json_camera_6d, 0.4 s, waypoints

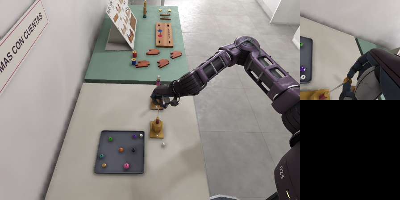R 35 19 860, -11 68 73, -78 -51 36, 4, tips 14 25 91, 16 47 92, 5 37 55, -8 35 49, -18 35 44. Base. Camera 832, 3 -67 -74
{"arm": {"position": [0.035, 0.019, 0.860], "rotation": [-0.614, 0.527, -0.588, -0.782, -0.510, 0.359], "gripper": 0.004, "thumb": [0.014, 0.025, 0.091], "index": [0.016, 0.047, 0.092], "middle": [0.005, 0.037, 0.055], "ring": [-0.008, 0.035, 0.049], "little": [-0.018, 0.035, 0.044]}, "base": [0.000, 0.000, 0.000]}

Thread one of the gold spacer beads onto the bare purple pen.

{"arm": {"position": [0.036, 0.022, 0.863], "rotation": [-0.614, 0.527, -0.588, -0.782, -0.510, 0.358], "gripper": 0.000, "thumb": [0.014, 0.027, 0.090], "index": [0.017, 0.042, 0.090], "middle": [0.005, 0.037, 0.056], "ring": [-0.008, 0.035, 0.049], "little": [-0.018, 0.035, 0.045]}, "base": [0.000, 0.000, 0.000]}
